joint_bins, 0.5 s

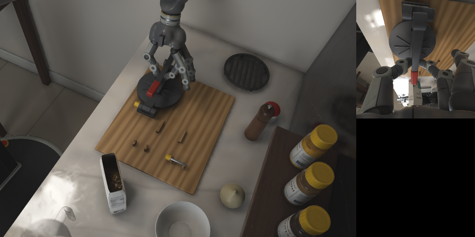R joints -87 100 -100 71 44 115 -28, 519 445 118, 13 -33 -94, 99 11 10, 11, tips 0 -19 175, 30 95 176, 0 15 178, -30 95 176. Torso joints 934. Camera 787 -196 962, -14 51 -85, 88 45 12

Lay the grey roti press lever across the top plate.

128 131 129 126 131 127 135 0 128 128 128 128 128 128 128 128 128 128 128 128 128
